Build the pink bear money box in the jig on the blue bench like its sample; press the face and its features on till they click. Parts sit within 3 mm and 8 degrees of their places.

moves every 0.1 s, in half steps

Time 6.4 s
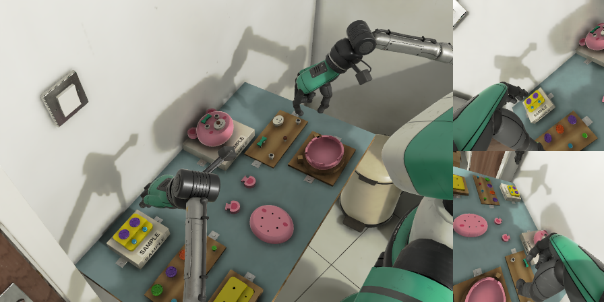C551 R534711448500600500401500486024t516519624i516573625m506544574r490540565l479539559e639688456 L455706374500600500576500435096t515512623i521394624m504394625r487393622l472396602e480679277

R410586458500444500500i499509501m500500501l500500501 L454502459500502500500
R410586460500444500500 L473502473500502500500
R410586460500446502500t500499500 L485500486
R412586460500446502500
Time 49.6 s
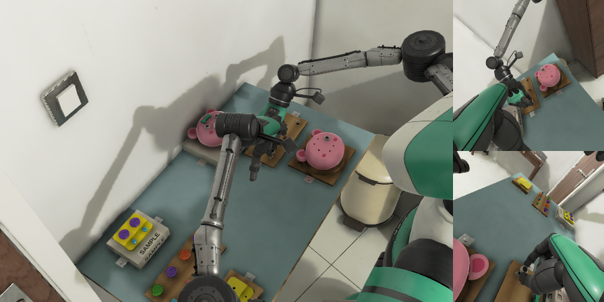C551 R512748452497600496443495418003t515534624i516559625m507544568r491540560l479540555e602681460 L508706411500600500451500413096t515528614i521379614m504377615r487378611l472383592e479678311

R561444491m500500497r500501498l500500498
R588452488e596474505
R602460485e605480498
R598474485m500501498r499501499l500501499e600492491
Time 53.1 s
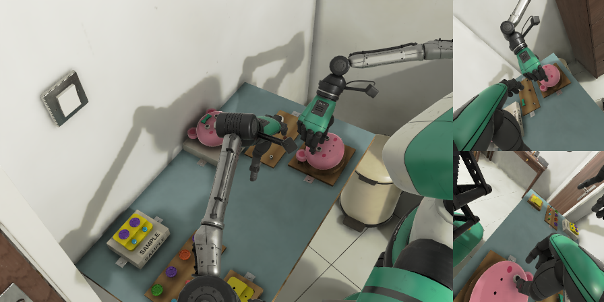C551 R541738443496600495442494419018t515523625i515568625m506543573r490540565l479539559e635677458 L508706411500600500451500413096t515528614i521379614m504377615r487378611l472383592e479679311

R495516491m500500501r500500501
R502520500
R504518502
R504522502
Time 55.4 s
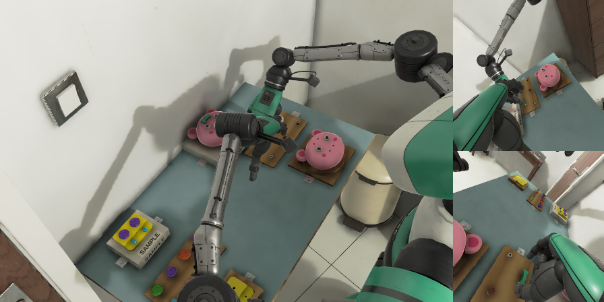C551 R510745463498600495443495418032t515514625i515579625m506543574r490540566l478539559e595680459 L508706411500600500451500413096t515528614i521379614m504377615r487378611l472383592e479678311

R472512519
hold
hold
hold
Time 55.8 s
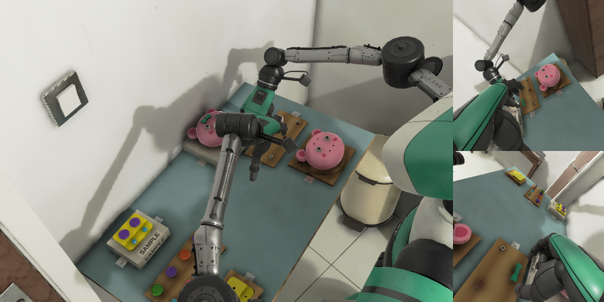C551 R505747467497600496443495418032t515514625i515579625m506543574r490540566l478539559e590682457 L508706411500600500451500413096t515528614i521379614m504377615r487378611l472383592e479678311

R500498500
hold
R500512496
R501530492
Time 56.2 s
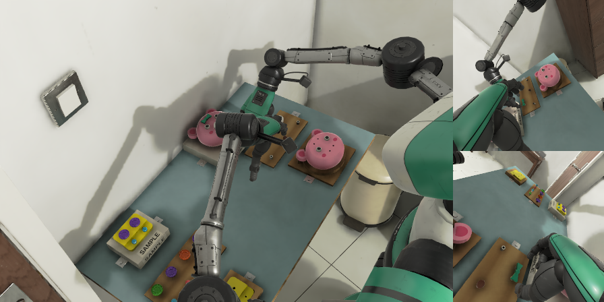C551 R505749467497600496443495418032t515514625i515579625m506543574r490540566l478539559e590682457 L508706411500600500451500413096t515528614i521379614m504377615r487378611l472383592e479679311

R501536494
R500532498
R500520500
hold
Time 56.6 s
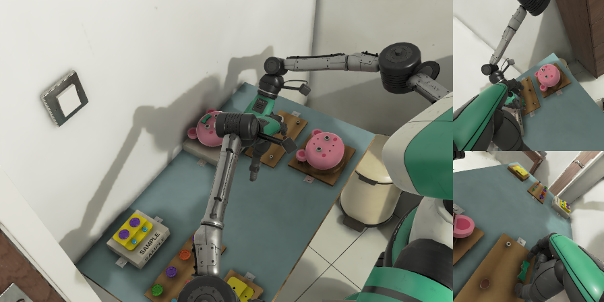C551 R505755466497600496443495418032t515514625i515579625m506543574r490540566l478539559e589686456 L508706411500600500451500413096t515528614i521379614m504377615r487378611l472383592e479679311

hold
R500500498
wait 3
R500500498
hold
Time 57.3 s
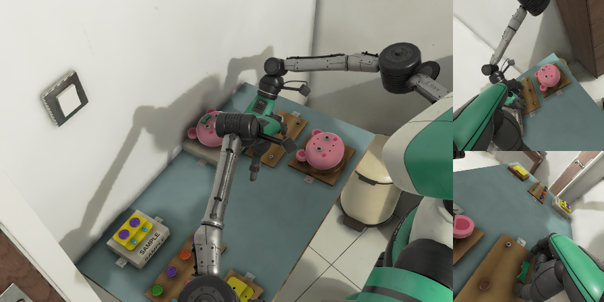C551 R505755466497600496443495418032t515514625i515579625m506543574r490540566l478539559e589686456 L508706411500600500451500413096t515528614i521379614m504377615r487378611l472383592e479679311

hold
Rt500501500i500499500
Rt500505500i500495500
hold
Rt500505500i500495500
Rt500505500i500495500
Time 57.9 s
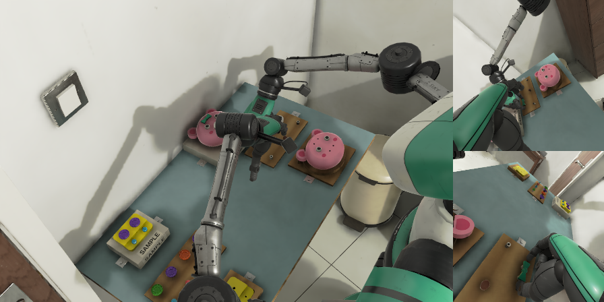C551 R505755466497600496443495418025t515519625i515574625m506543574r490540566l478539559e589686456 L508706411500600500451500413096t515528614i521379614m504377615r487378611l472383592e479679311

Rt500505500i500495500
Rt500500499i500495500
Ri500495500
Ri500495500
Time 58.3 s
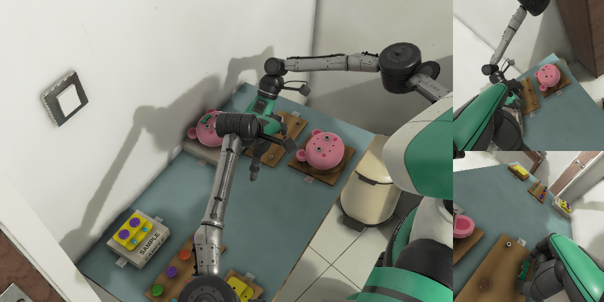C551 R505755466497600496443495418021t515520624i515569625m506543574r490540566l478539559e589686456 L508706411500600500451500413096t515528614i521379614m504377615r487378611l472383592e479679311

Rt501507499i501496499
Rt501515498i501492498m500500497r500500497l501500498
Rt502521496i502486495
Rt501519496i502485495m500500497r500500497l501500497
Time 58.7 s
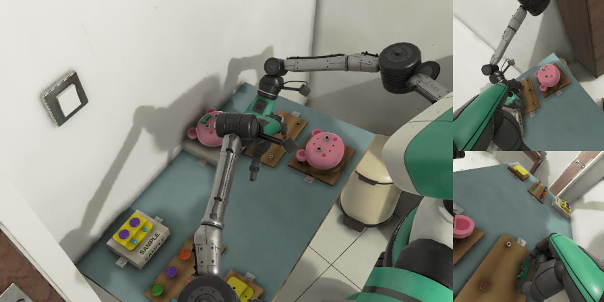C551 R505755466497600496443495418019t515521624i515568625m507543573r490540565l479540558e589686456 L508706411500600500451500413096t515528614i521379614m504377615r487378611l472383592e479679311

R500494500i502484495m500500497r500500497
R500486500m500500497r500500497l500500498
R506468497m500500497r500500497l500500498
R517452496m500500497r500500497l500500498e529470513
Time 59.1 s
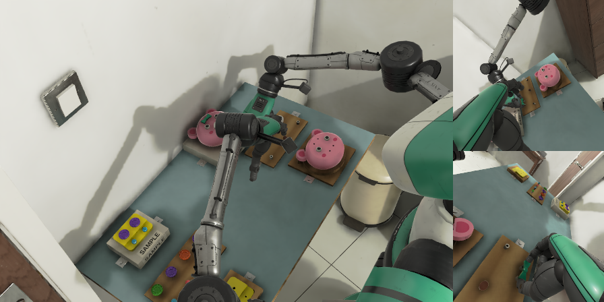C551 R505753466497600496443495418018t515522624i515567625m507543569r490540561l479540556e590684457 L508706411500600500451500413096t515528614i521379614m504377615r487378611l472383592e479679311

R548450487e562464521
R583456477m500500497r500501497l500501498e604470524
R608462470e625474518
R615464467e628480507
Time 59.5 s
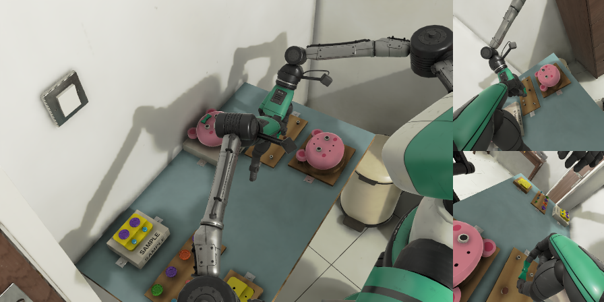C551 R517743462497600497443496418018t515522624i515567625m507543566r490540558l479540553e610677461 L508706411500600500451500413096t515528614i521379614m504377615r487378611l472383592e479678311

R608472468498502498500m500501498r500501499l500501498e619488495
R596488473e598498489
R569502480
R542516487m500501499r499501499
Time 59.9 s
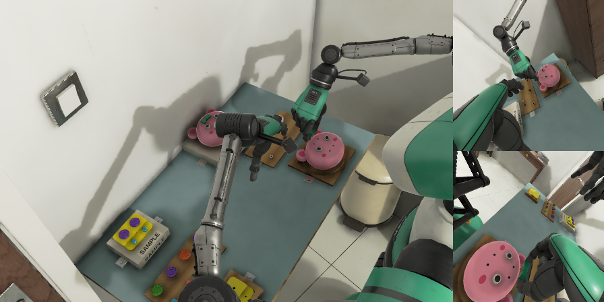C551 R540739455497600497442496419019t515522624i515567625m507544563r490541557l478541551e631676459 L508706411500600500451500413096t515528614i521379614m504377615r487378611l472383592e479679311

R521518494
hold
Rr500502499
hold
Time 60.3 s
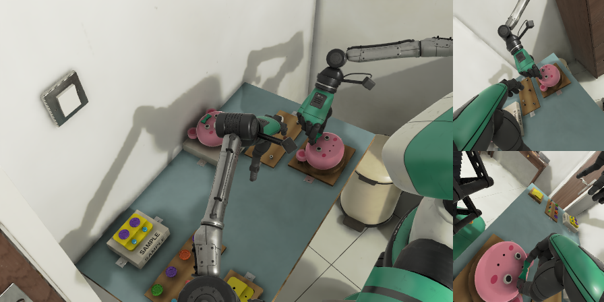C551 R543741455498600497442496419019t515522624i515567625m507545563r490543556l478541551e633677459 L508706411500600500451500413096t515528614i521379614m504377615r487378611l472383592e479679311

hold
hold
R500502498
R500506498
R500508500
